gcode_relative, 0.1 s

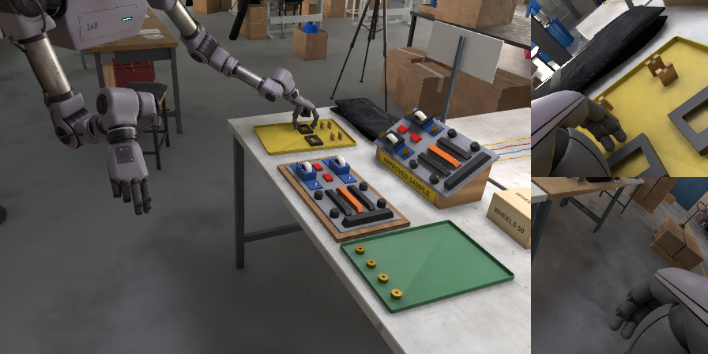R 443 -300 214, 0 0 -100, 79 -61 0, 29, tips 15 25 124, 22 69 125, 5 69 125, -11 40 66, -27 38 60. L 370 671 27, 0 0 -100, -68 -73 0, 59, tips 15 -10 124, 24 -84 125, 5 -83 126, -11 -40 66, -27 -38 59. Base. Camera 1100 -874 773, -44 74 -50, 86 52 2

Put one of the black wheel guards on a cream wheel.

T1 G91 G1 X0.0 Y0.0 Z0.0 A0.0 B0.0 C0.0 S29.2
T2 G91 G1 X0.4 Y0.2 Z-2.2 A0.0 B0.0 C0.0 S48.2
